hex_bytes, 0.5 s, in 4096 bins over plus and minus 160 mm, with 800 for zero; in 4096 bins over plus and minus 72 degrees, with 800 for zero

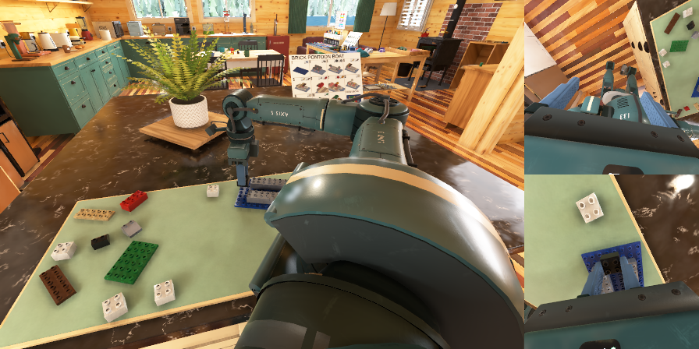R -54 389 543, 0 100 0, 12 0 99, 31. L -326 -30 -110, 0 100 0, 44 0 90, 110. Base. Head -64 35. Camera 457, 0 57 82, 100 0 0

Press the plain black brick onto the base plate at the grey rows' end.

7FF801889800800800FFF800800800800800800000800800800800800
